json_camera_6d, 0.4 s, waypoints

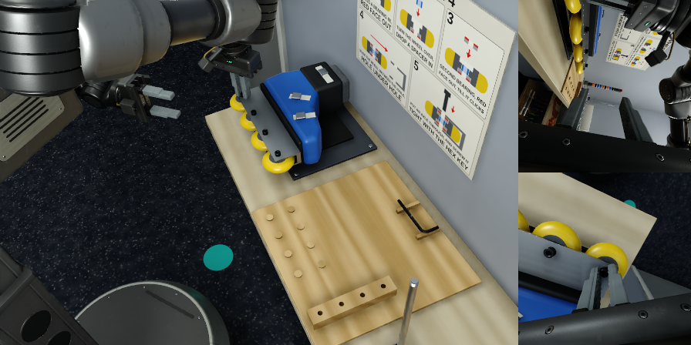R -40 -201 1230, 13 66 74, -83 -34 45, 12. L -202 -156 1145, 91 23 -36, -13 -66 -74, 46. Camera 1605, -13 -66 -74
{"right": {"position": [-0.040, -0.201, 1.230], "rotation": [-0.549, 0.669, -0.501, -0.826, -0.342, 0.448], "gripper": 0.012}, "left": {"position": [-0.202, -0.156, 1.145], "rotation": [0.402, -0.719, 0.567, -0.127, -0.657, -0.743], "gripper": 0.046}}

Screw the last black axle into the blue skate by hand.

{"right": {"position": [-0.041, -0.201, 1.231], "rotation": [-0.700, 0.589, -0.404, -0.702, -0.467, 0.537], "gripper": 0.004}, "left": {"position": [-0.202, -0.156, 1.145], "rotation": [0.402, -0.719, 0.567, -0.127, -0.657, -0.743], "gripper": 0.046}}
